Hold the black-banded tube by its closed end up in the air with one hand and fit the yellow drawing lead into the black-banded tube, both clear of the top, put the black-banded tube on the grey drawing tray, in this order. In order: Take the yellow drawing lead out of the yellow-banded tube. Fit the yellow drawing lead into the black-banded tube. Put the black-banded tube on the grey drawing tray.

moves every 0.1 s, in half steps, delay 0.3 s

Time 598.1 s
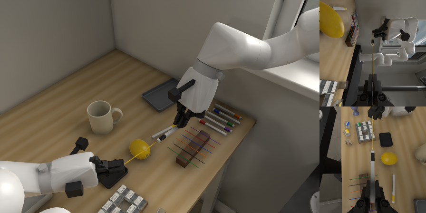C545 R518647381463586466433500575009e620554343 L477651345598500521500400500001e465584270

L504500505
hold
hold
hold
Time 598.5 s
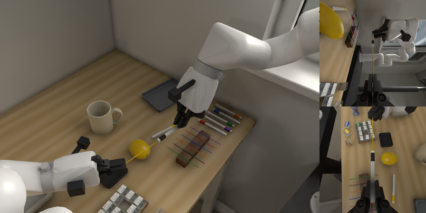C545 R518647381463587466433500575009e620554343 L478651346598500521501400500001e466584270

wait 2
L503500501
L506500504
L515498513
L522498521
L532500528
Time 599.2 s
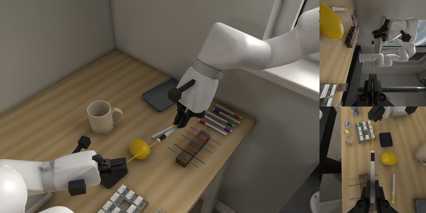C545 R518647381463587466433500575009e620554343 L478651346598500521500400500001e466584270

L536502532
L539502535
L543500538
L540498537
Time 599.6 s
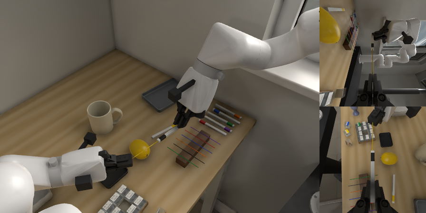C545 R518647381463586466433500575009e620554343 L482651350598500520500400500001e467584271

L538500536e520500515
L537500534
L534500529
L522500521
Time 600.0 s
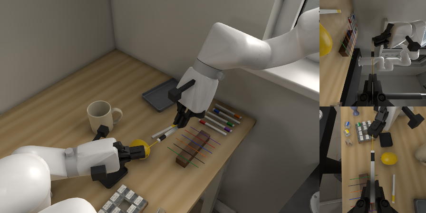C545 R518647381463587466433500575009e620554343 L490651357598500520500400500001e470584274

L515500515
L508500509
L504500505
hold
